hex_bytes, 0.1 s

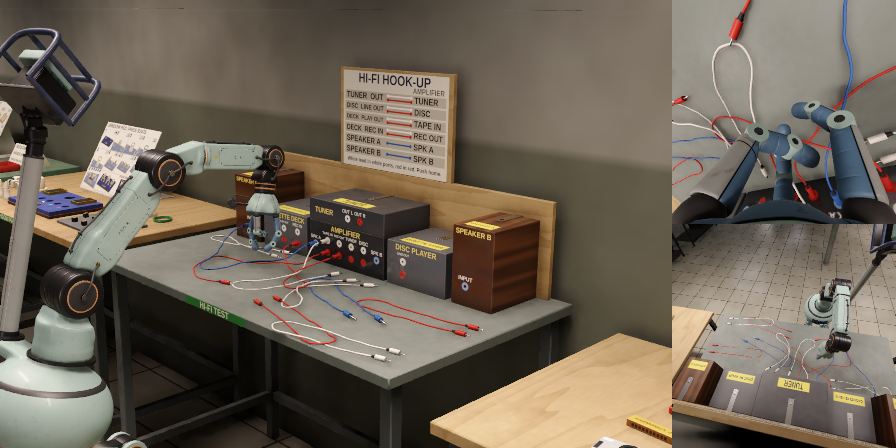R -216 665 2406, -9 97 -23, 34 25 91, 28, tips 0 28 102, 17 9 146, -17 9 147. Base. Camera 745, 0 24 97, 100 0 0

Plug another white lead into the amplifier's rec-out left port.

84C83F7EC7F879D655CC8800800800800800800800800800800800800
